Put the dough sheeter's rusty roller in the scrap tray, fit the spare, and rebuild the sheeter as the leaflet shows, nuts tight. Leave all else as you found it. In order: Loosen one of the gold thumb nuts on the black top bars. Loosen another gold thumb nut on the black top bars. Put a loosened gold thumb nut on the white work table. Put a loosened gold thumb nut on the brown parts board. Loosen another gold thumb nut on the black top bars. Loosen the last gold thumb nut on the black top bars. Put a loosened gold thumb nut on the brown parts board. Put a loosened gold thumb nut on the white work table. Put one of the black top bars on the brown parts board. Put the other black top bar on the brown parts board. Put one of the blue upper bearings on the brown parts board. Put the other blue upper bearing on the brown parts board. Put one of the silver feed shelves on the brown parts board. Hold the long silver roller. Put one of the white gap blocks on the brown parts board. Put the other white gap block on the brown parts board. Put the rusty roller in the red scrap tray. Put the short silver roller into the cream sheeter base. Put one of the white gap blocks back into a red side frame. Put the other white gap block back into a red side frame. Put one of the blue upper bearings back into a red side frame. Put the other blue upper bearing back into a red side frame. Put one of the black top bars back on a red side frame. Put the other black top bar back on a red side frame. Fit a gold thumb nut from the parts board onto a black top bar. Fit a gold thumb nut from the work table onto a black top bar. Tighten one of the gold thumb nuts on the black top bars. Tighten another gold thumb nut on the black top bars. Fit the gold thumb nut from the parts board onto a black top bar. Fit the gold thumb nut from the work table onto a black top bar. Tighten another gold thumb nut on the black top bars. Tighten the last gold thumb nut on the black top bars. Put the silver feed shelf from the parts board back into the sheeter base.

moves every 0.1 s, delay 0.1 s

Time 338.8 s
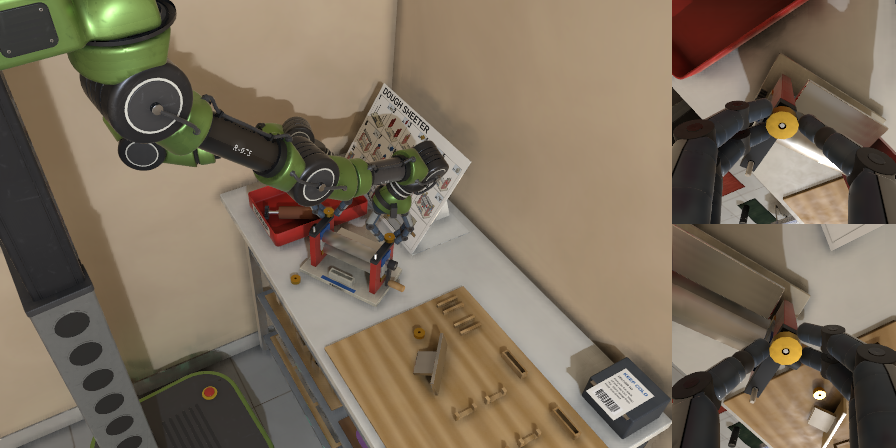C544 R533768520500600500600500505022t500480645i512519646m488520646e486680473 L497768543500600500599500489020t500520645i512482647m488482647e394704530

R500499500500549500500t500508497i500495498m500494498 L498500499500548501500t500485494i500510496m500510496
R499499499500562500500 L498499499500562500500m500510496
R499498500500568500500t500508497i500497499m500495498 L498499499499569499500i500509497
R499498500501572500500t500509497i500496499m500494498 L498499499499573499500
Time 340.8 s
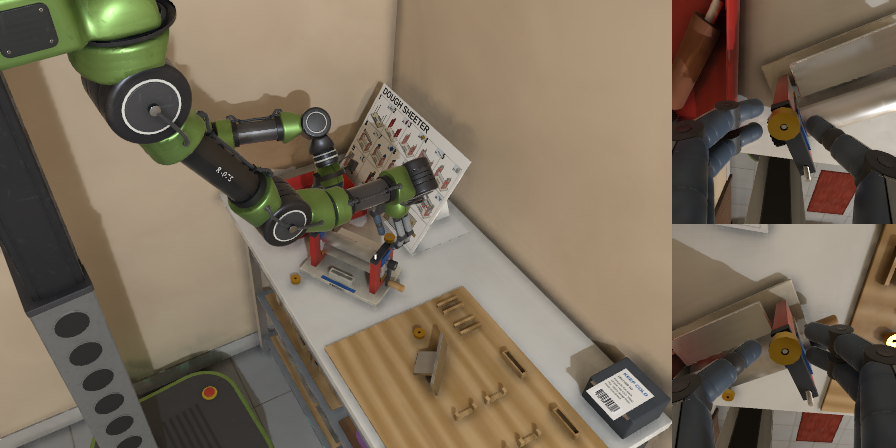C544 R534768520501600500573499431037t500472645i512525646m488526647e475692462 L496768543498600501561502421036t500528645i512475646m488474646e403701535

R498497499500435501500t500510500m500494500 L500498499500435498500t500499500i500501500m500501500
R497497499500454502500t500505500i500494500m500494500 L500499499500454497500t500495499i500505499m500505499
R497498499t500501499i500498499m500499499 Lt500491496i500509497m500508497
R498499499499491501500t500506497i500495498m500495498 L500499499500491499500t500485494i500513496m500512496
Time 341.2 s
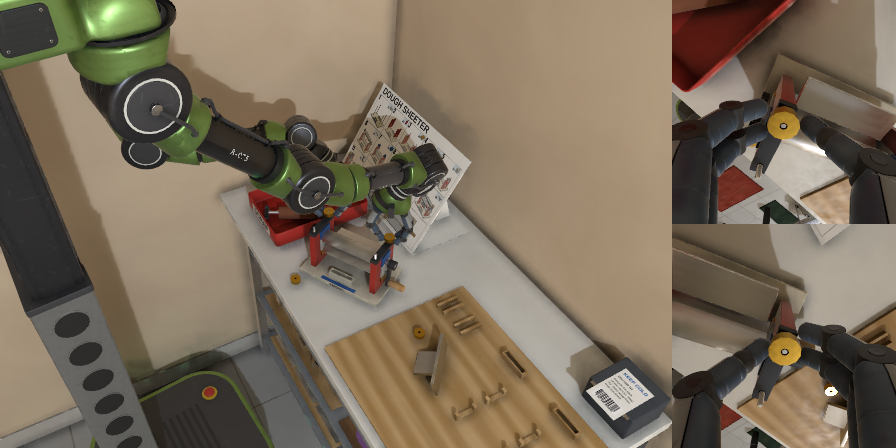C544 R533768521501600501600499496022t500480646i512519647m488519647e485681472 L496768543499600500598501481026t500522645i512478646m488479646e395704531

R499499499499502500500t500512495i500492497m500491497 L499499499501502500500t500488495
R499498500500521499500t500509497i500494498m500492498 L498499499501521500500t500493498i500504499m500506498
R499498500500541499500t500509497 L498499499500541500500
R499498499500558500500t500510497m500492498 L498499498500558500500m500507498
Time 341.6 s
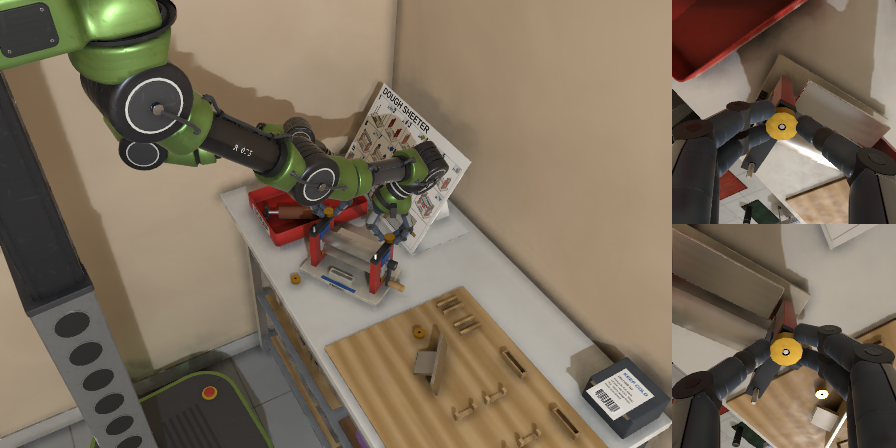C544 R533768521500600500600500499018t500482645i512516645m488517646e486680473 L497768544500600500599500483017t500518644i512484645m488483645e394704530

R499498499500567500500i500495499m500491497 L498499498499567500500t500490497i500505499m500507498
R499499500501571500500t500512496i500494498m500490496 L498499498499572500500t500488496i500506499m500508498
R499499500501572500500t500513495i500493498m500489496 L498499499498573500500
R499498499501573500500t500513495 L498499499498574500500i500506498
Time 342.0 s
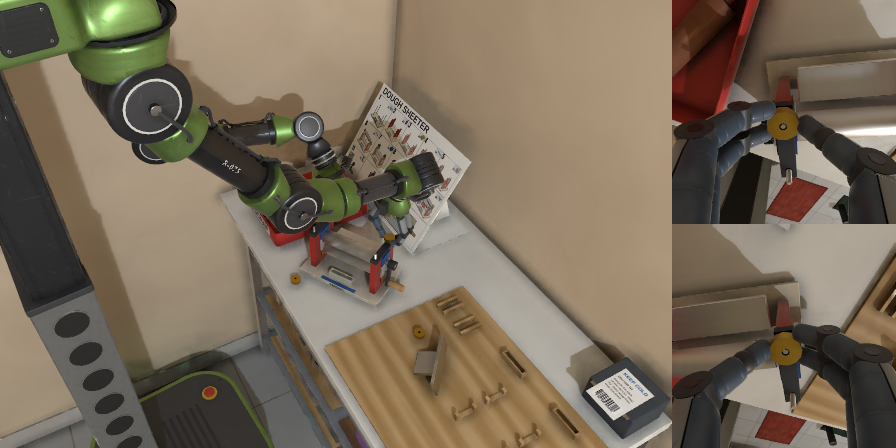C544 R534768521501600499577499436018t500482645i512515646m488517646e477691463 L497768543499600501567502426017t500519644i512485645m488483645e402702534

R499498499501573500500t500514495i500492497m500488496 L497499499498574500500m500509497
R498499500501574500500 L497499499499574500500
R498498500501572499500t500512496i500494498m500490497 L497499500499572501500t500490496i500505498m500507497
R498498500502555499500t500505498i500497499m500496498 L497499500499555501500t500496498i500502499m500503499
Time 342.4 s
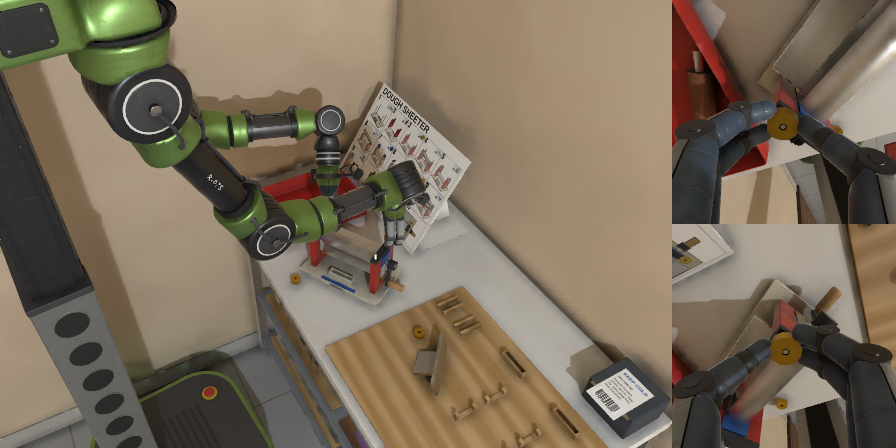C544 R534768520499600498508498400017t500482645i512515645m488517646e465698456 L497768543501600501492502400017t500519644i512485645m488483645e415696538

R498498501502530498500t500499500i500501500m500501500 L497498500499531501500t500501500i500499500m500499500
R498498501501495499500t500498500i500502500m500502500 L498498500499495501500t500502500i500498500m500498500
R497498501500464499500t500497500i500503500m500503500 L498499500499464501500t500503500i500497500m500497500
R497498501500442500500t500496500i500504500m500504500 L498499500500442500500t500504500i500496500m500496500
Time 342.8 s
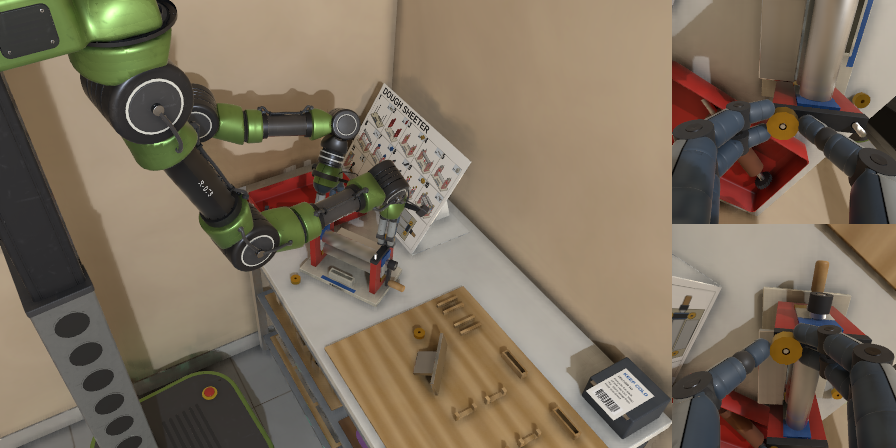C544 R534768520499600500466500406021t500480645i512517646m488519647e459701453 L496768543501600501451501413020t500520644i512484645m488482646e422691538

R498499500501432500500t500493500i500508500m500507500 L499499500500432500500t500505501i500493501m500494501
R499498501501428500500 L499499499499428500500t500504501i500493501m500494501
R499498500501427500500 L499498499499427499500t500503501i500494501
R499498500501426501500 L499499499499427499500
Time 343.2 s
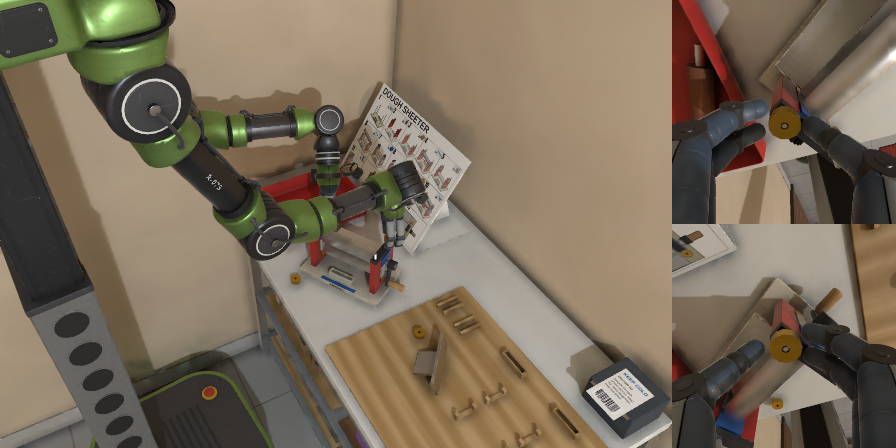C544 R533768520500600499532499405033t500474645i512524646m488525647e468697457 L496768543499600501517501401031t500525645i512478646m488476646e411698537

R498498500501427501500t500502501i500498501m500497500 L499499499500427499500t500499500i500501500m500502500
R498498500500428501500t500510501i500490501m500492500 L500499499500429498500t500491500i500509500m500507500
R498498499500431501500t500501500i500499500m500498500 L500498500500431498500t500499500i500501500m500501500
R497497499500445502500t500507497i500494498m500493498 L500498499500445498500t500494498i500504499m500505499
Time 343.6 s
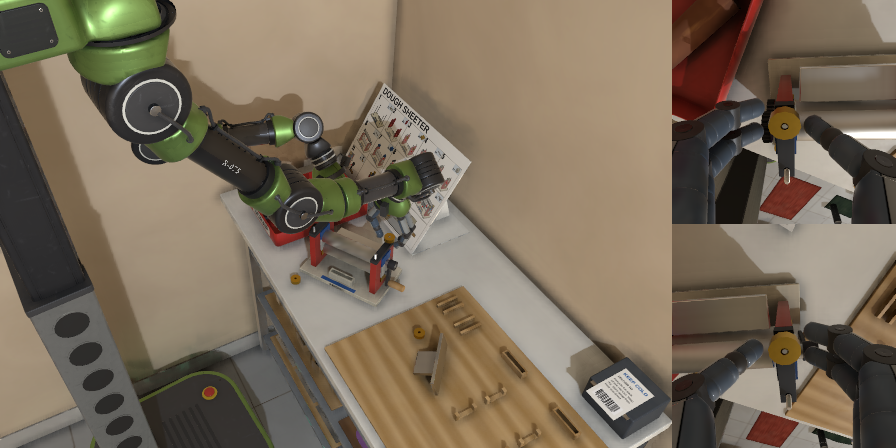C544 R534768520501600500591499458031t500475646i512523647m488523647e480688466 L496768543498600500583502445030t500524645i512477646m488477646e399703533

R497498499499466502500t500502500i500498500m500497500 L500498499500466498500t500501500i500504500m500505500
R498498499499484501500t500508498i500494499m500495499 L500499499i500504500m500504500
Rt500511497i500491498m500493498 Lt500502501i500503501m500504501
R499499500t500514495i500489497m500490497 L499500499t500498500i500501500m500501500
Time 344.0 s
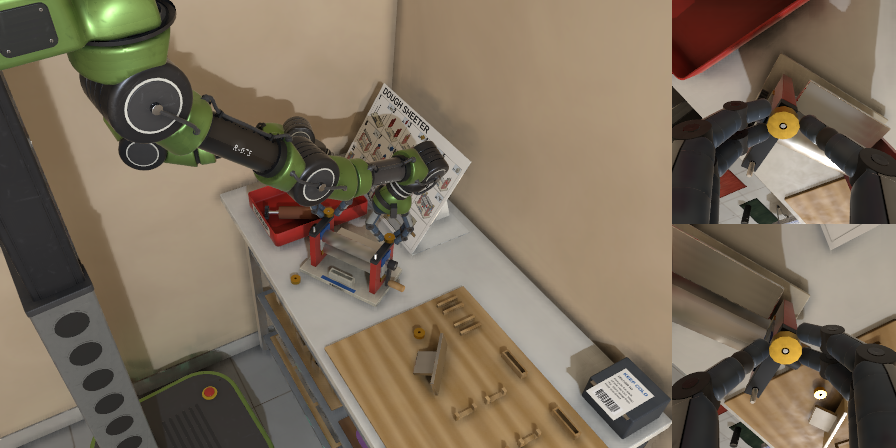C544 R533768520500600500600500505021t500481645i512518646m488518646e486679473 L497768543500600500599500489023t500522645i512482646m488482646e394704530

Rt500511496i500493497m500493497 Lt500491497i500505498m500506498
Rt500511496i500492497m500492497 Lt500486495i500509496m500509496
Lt500487495i500509496m500510496
R499498500500505500500t500513495i500492497m500491497 L499499500500505500500t500488496i500510497m500510497
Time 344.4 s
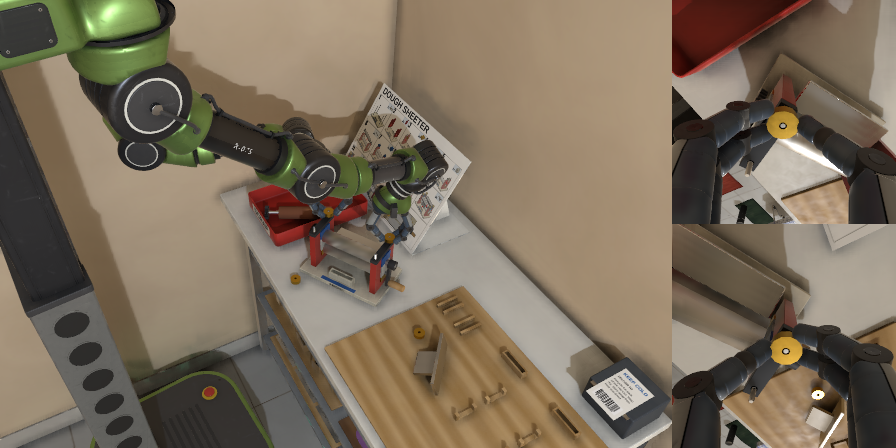C544 R533768520500600500600500506017t500483644i512515645m488517645e487679474 L497768543500600500600500490017t500519644i512484645m488484646e394704530

R499498500500523499500 L499499499500522500500
R499498500500543499500 L498499499500542500500
R500499500501559499500 L499499499500559500500
R500498500501568500500 L499499499500568499500i500508497m500508497
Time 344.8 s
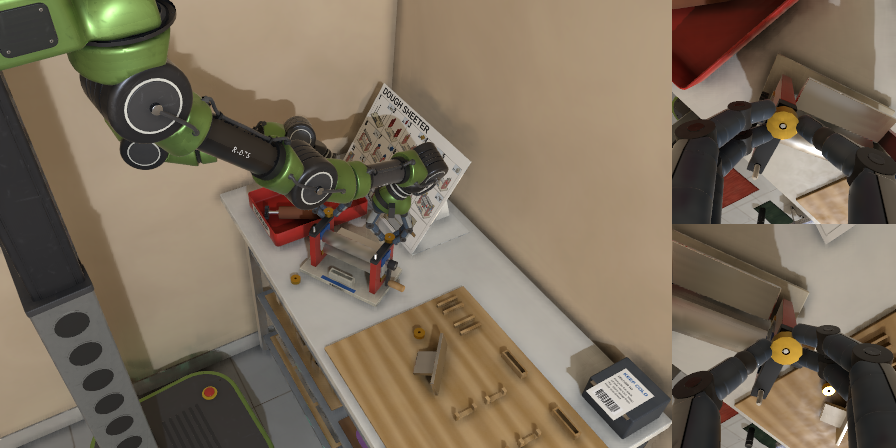C544 R533768520500600499599500487016t500483644i512515645m488517645e484682471 L496768543499600500596501472016t500518644i512485645m488485646e395704531

R500498500501572500500 L499499499499572499500
R500498500501574500500 L499499499499574500500
R500499500501575500500 L498499499498574500500
R499499500501575500500 L498499499498574500500
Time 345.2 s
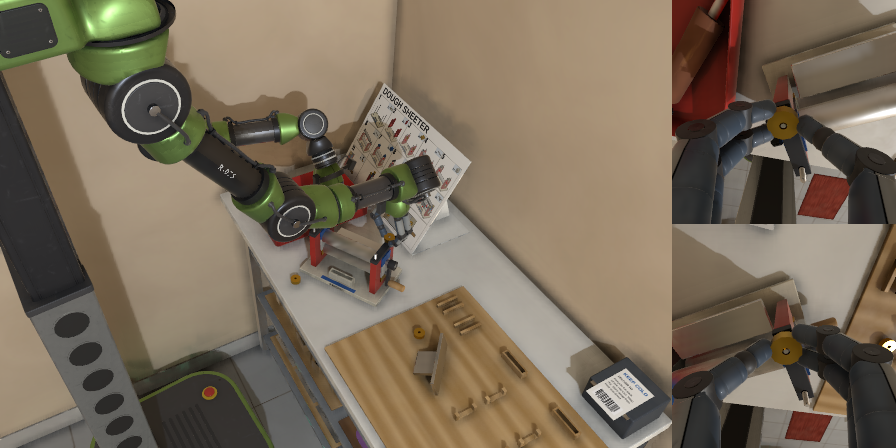C544 R534768521500600498563499422016t500483644i512515645m488517645e474693461 L496768543500600502549502413016t500518644i512485645m488485646e405700535

R499498499502575499500 L498499499499574501500
R499498499502572499500t500510497i500494498m500493498 L498499499499571501500t500490497i500506498m500506498
R499498500502553499500t500504499i500498499m500497499 L498498499499553501500t500496499i500502499m500502499
R499497500502528499500t500499500i500501500m500501500 L498498499499527501500t500501500i500499500m500499500
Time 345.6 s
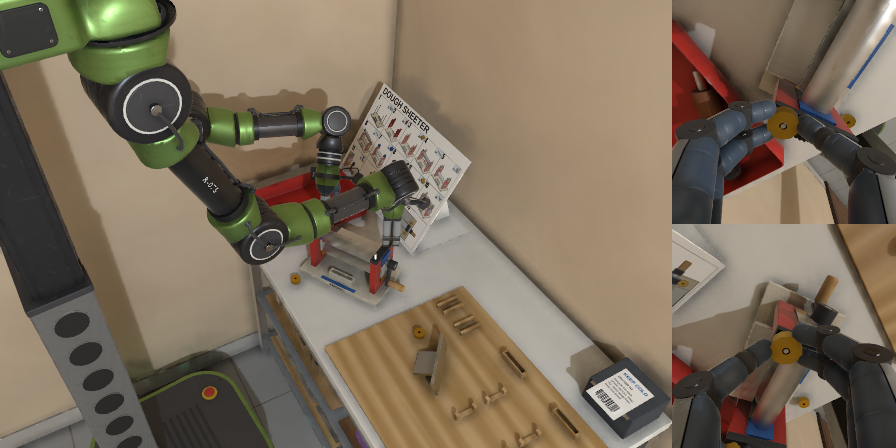C544 R534768520499600498486498401016t500483644i512515645m488516645e461700454 L496768543501600501471501404016t500518644i512485645m488485646e419693538

R498498500501492499500t500498500i500502500m500502500 L498498500500492501500t500502500i500498500m500498500
R497498500500461499500t500497500i500503500m500503500 L499499500500461500500t500504500i500497500m500498500
R498498500500440500500t500496500i500504500m500504500 L499499500500440500500t500504500i500497500m500497500
R498499501501431500500t500493500i500507500m500507500 L499499500500431500500t500508500i500492500m500491500
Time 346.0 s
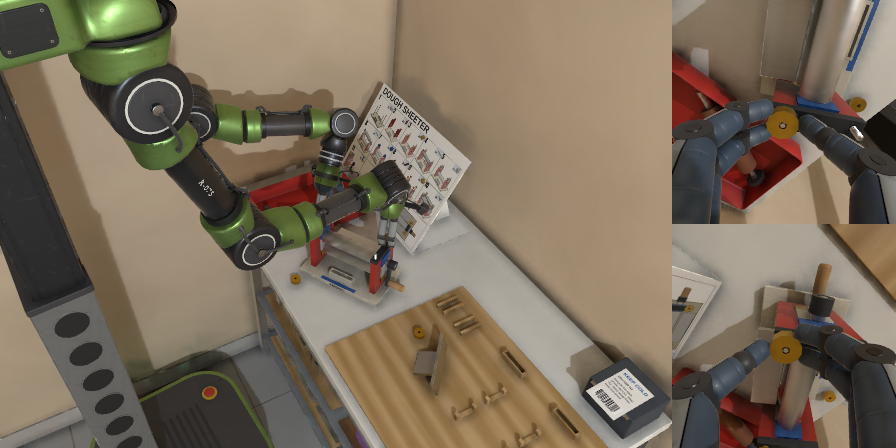C544 R534768520500600499478499403021t500480645i512518646m488519646e460701453 L496768543500600500463500407021t500521644i512482646m488482646e421692538

R499498501501428500500t500492501i500507501 L499499500500428500500t500506501
R499498501501427501500t500495501m500504501 L499499499500427499500t500503501i500494501
R499498500501427501500i500503501 L499499499500427499500
R498498500501427501500t500503500i500497500m500498500 L499498499500427498500t500498501i500502501m500503501
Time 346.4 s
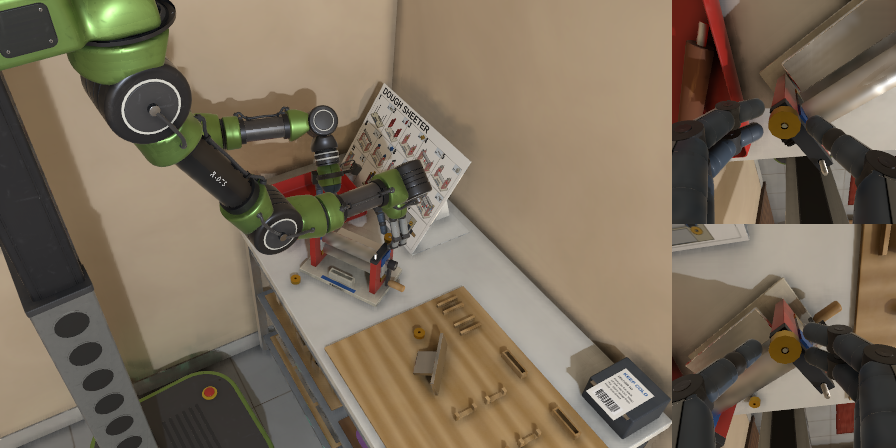C544 R534768520501600499552499415036t500472645i512525646m488525646e471695459 L496768543499600501538502408035t500528645i512475646m488474646e407699536

R497498499500429501500t500511500i500495500m500490500 L500498499500428498500t500490500i500510500m500510500
R497497499500431501500m500495500 L500498500500431498500t500496499i500503499m500502499
R497497499500447502500t500505500i500495500m500495500 L501498499500448497500t500496500i500504500m500503500
R498498500t500500499i500495500m500496500 L501499499t500498500i500501500m500501500
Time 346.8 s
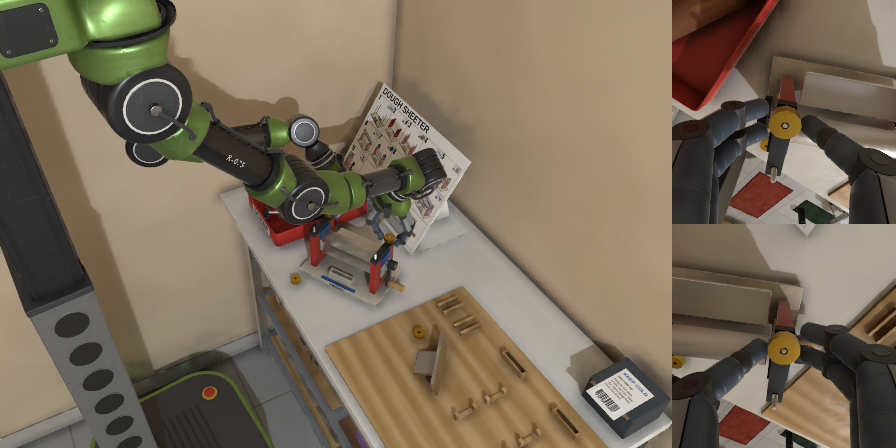C544 R534768520501600500597499478024t500480646i512521646m488520647e483684469 L496768543498600500593502463025t500522646i512480647m488480646e396703531

Rt500499500i500495500 L500500499t500492498i500506499m500506499
R499499499499498500500t500506498i500498499m500497499 L500500499500498499500t500487495i500510497m500510497
R499499499499515499500t500511497i500497498m500495498 L498500499500515500500t500486495i500511497m500511497
R498499500500536499500i500497498 L498500499500535501500t500489496i500507497m500509497
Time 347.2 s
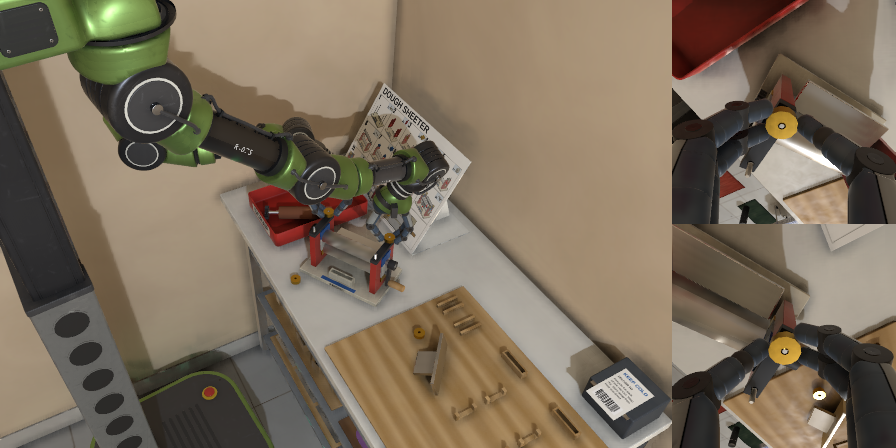C544 R534768520499600500600501504021t500480645i512517646m488518647e487679473 L497768543500600500599500488019t500518645i512483646m488482646e394704530

R499499500500554499500t500511497i500496499m500494498 L498499499500553500500t500489496i500508497
R499499500501565500500t500511496i500495499m500492497 L498499499500565500500t500487495m500509497
R500499499501570500500t500512495i500494498m500490496 L498499499499571499500
R499499499501573500500t500514495i500493498 L498499499499573500500
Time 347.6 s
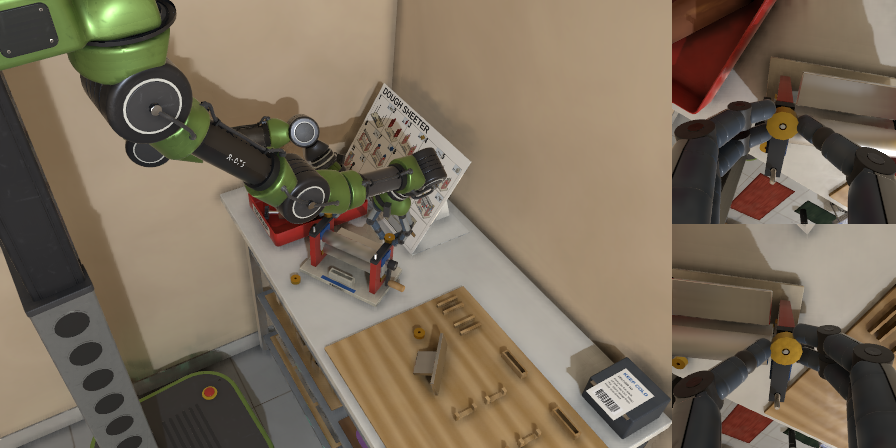C544 R534768521501600499591499458018t500482645i512516646m488518646e480687467 L497768543499600501583501445017t500518644i512485645m488483645e398703532

R499499499501574500500t500515494i500493497m500489496 L498499499499574500500
R499499500501574500500 L497499499499574500500
R499499500501574500500 L497499500498574500500
R499499499501574499500 L497499500499573501500
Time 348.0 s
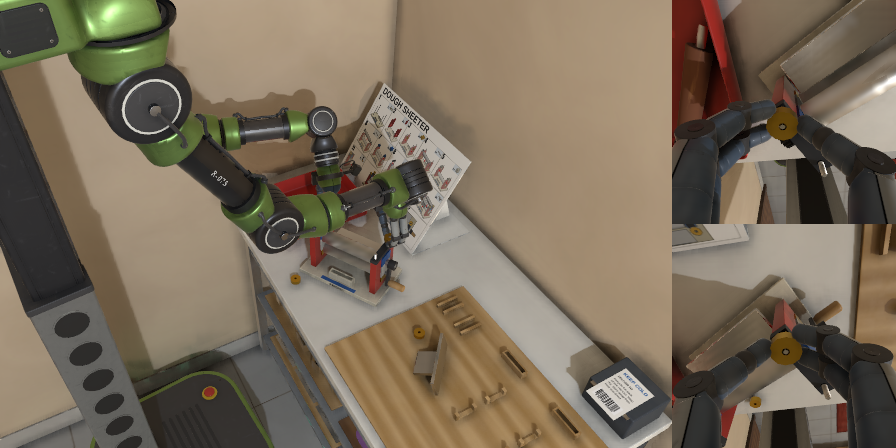C544 R534768521500600498534498406017t500482645i512515645m488517646e468696458 L497768543500600502518502402017t500518644i512485645m488483645e410698537

R498498500502561499500t500507498i500497499m500494498 L497498500499561501500t500493498i500504499m500505499
R498497500502539499500t500501500i500500501m500500501 L497498500499539501500t500501500i500500501m500501500
R498497500502506499500t500498500i500502500m500501500 L498498500499506501500t500502500i500498500m500499500
R497498500501473499500t500497500i500503500m500502500 L499498500499473501500t500503500i500498500m500497500
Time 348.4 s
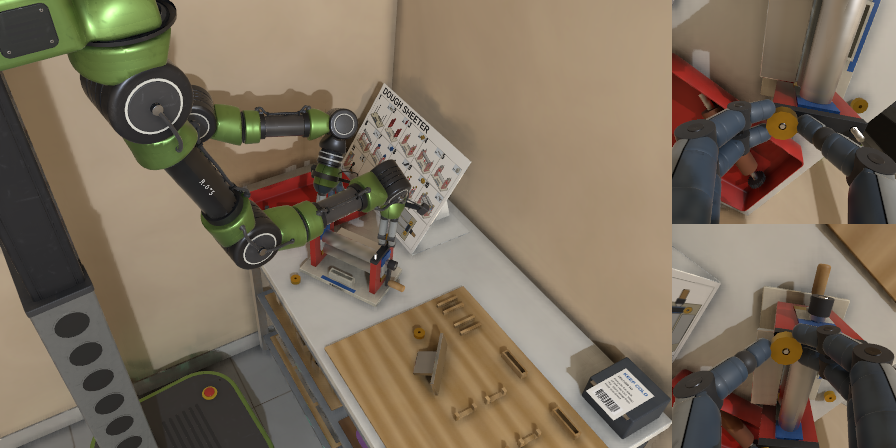C544 R534768520499600499466499406018t500482645i512516646m488518646e459701453 L496768543501600501452501412018t500519645i512484646m488483646e422692538

R497498500500448499500t500497499i500504499m500503499 L499499500500448501500t500503500i500497500m500496500
R498498501500434500500t500494500i500507500m500507500 L499498500500434500500t500506500i500493500m500494500
R499498501501429500500t500493500i500507501 L499499499500429500500i500493500m500494500
R499498501501427501500 L499499499499427499500i500494500
